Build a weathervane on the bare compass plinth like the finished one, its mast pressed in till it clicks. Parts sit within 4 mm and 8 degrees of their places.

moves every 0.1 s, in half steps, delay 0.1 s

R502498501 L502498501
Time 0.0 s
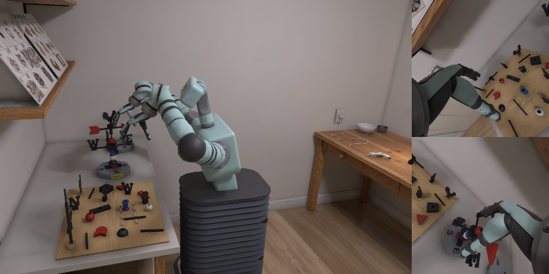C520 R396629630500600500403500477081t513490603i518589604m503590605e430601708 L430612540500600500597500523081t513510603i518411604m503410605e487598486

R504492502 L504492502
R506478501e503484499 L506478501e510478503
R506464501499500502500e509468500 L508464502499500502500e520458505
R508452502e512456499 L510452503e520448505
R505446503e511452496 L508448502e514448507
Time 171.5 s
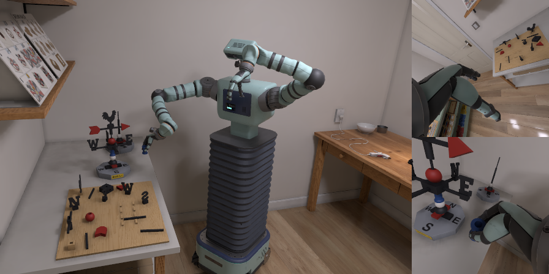C520 R417668651453585475454500589015t513522604i517548606m503550605e430608705 L529577590500600500562500579081t513510603i518411604m503410605e614556593

hold
hold
hold
hold
hold
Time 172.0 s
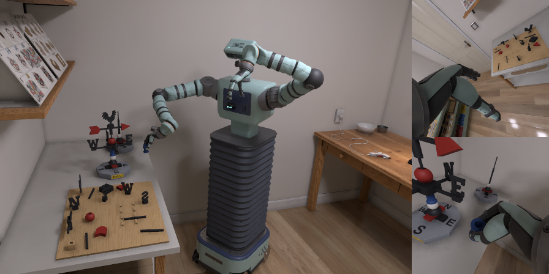C520 R417669654453585476454500589015t513522604i517548606m503550605e430608709 L529578592500600501562499579081t513510603i518411604m503410605e614556598

hold
hold
hold
Rt501515496i500490496
hold
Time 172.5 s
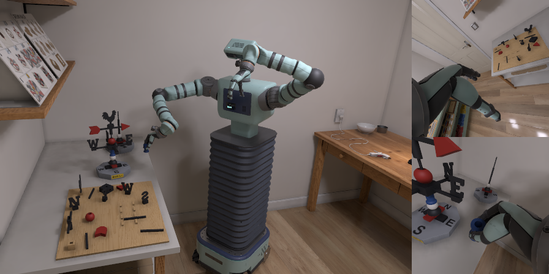C520 R417668654453585476454500589015t513522604i517548606m503550605e430608709 L530577593500600500562500579081t513510603i518411604m503410605e614556598

R500496504
R488492519
R471488535
R454486555
R442482574
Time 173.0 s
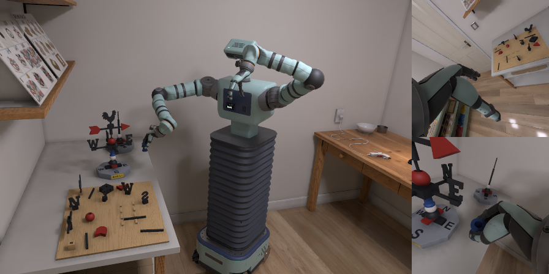C520 R414667658453585476454500589015t513522604i518548605m503551605e429607714 L530577593500600500562500579081t513510603i518411604m503410605e614556598

R438474583501506498500
R440466584501512498500
R444458584502518496500
R447450583502520496500
R448446581502524496500
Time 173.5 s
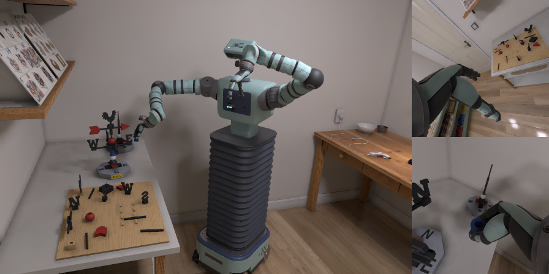C520 R398660680453586480461501592015t513522604i518548605m503551605e425600735 L529577593500600500562500579081t513510603i518411604m503410605e614556598

R449446579501526498500
R450444578500528500500
R448442577500530500500
R446442576502530501500
R444442575501530503500
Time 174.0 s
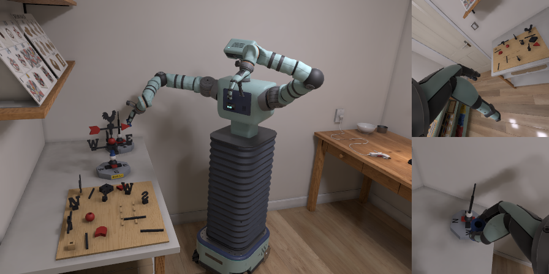C520 R383645702451587492485501599015t513522604i518548605m503551605e427589750 L529577593500600500562500579081t513510603i518411604m503410605e614556598

R444442575500528504500
R443446572502526505500
R448454568502524505500
R454466560502520505500
R465488543503512504500
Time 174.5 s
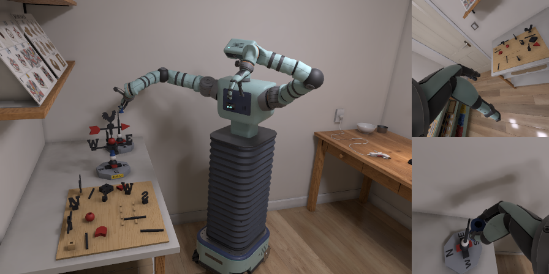C520 R367632722449586505512501599015t513522604i518548605m503551605e430584755 L529577593500600500562500579081t513510603i518411604m503410605e614556598

R479508528501506503500
R491508513
hold
R504496500502500501500
hold
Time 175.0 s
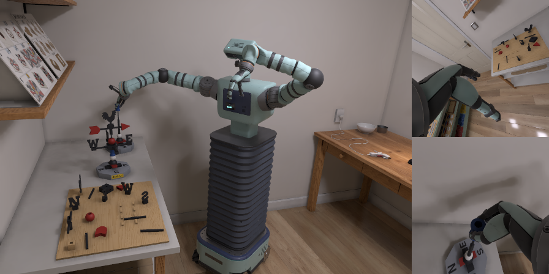C520 R361632729448585509518500598015t513522604i518548605m503551605e429585755 L529577593500600500562500579081t513510603i518411604m503410605e614556598

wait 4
R504496500
hold
R504496500
hold
hold
R502504505495500502500
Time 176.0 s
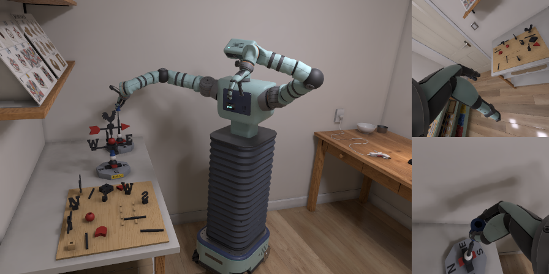C520 R362632729448585510518500598015t513522604i518548605m503551605e429585755 L529577593500600500562500579081t513510603i518411604m503410605e614556598

R500514509492500503500
R501530507
R504544502
R503548499
R503542499
